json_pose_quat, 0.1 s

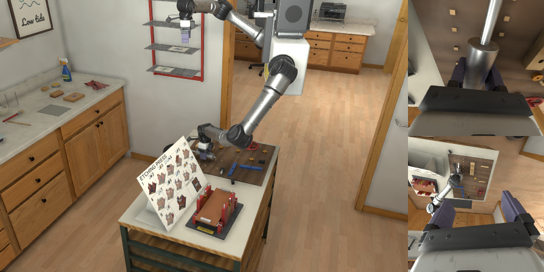R 544 -87 700, 0 0 -100, 0 -100 0, 94. L 421 119 58, 0 0 -100, -38 -92 0, 40. Base. Camera 345 1841 1195, 4 -86 -50, -100 -5 1
{"right": {"position": [0.544, -0.087, 0.700], "rotation": [0.000, -1.000, 0.000, 0.000], "gripper": 0.094}, "left": {"position": [0.421, 0.119, 0.058], "rotation": [0.001, 0.981, -0.196, 0.003], "gripper": 0.040}, "base": [0.000, 0.000, 0.000]}

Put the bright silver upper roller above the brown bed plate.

{"right": {"position": [0.544, -0.087, 0.699]}, "left": {"position": [0.421, 0.119, 0.061], "rotation": [0.004, 0.999, 0.049, 0.003], "gripper": 0.000}}
